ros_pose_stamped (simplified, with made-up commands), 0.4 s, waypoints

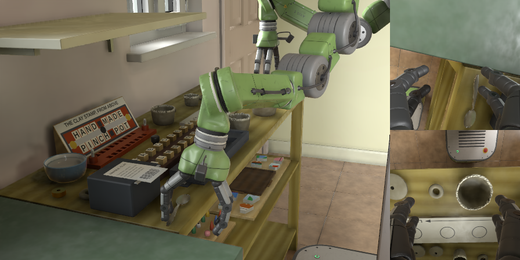R 356 -154 139, 0 0 -100, 0 100 0, 126, tips 18 -74 147, 18 74 147, -18 74 147, -18 -74 147. L 271 697 21, 20 13 -97, 95 23 22, 84, tips 18 50 146, 18 -51 146, -18 -51 146, -18 50 147. Base. Camera -60 1404 453, 39 -87 -31, -91 -40 -3
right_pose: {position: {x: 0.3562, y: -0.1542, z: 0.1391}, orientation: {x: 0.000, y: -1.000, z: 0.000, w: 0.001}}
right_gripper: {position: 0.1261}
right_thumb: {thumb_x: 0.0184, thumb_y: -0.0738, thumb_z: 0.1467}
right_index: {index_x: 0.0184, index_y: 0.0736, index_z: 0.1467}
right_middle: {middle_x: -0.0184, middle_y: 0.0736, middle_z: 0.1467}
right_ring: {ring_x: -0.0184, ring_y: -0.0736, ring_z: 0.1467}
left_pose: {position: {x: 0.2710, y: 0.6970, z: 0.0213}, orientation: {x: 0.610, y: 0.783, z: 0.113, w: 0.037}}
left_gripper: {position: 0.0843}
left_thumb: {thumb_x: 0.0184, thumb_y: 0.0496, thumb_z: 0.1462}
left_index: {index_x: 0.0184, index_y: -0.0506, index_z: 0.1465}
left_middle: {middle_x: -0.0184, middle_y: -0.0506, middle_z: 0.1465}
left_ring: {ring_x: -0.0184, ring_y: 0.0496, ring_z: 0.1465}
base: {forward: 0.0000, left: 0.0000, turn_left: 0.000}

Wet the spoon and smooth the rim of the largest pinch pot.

right_pose: {position: {x: 0.3564, y: -0.1541, z: 0.1391}, orientation: {x: 0.000, y: -1.000, z: 0.000, w: 0.000}}
left_pose: {position: {x: 0.2876, y: 0.7029, z: 0.0214}, orientation: {x: 0.613, y: 0.786, z: 0.078, w: 0.019}}
left_gripper: {position: 0.0548}
left_thumb: {thumb_x: 0.0184, thumb_y: 0.0391, thumb_z: 0.1407}
left_index: {index_x: 0.0184, index_y: -0.0300, index_z: 0.1307}
left_middle: {middle_x: -0.0184, middle_y: -0.0300, middle_z: 0.1307}
left_ring: {ring_x: -0.0184, ring_y: 0.0293, ring_z: 0.1308}
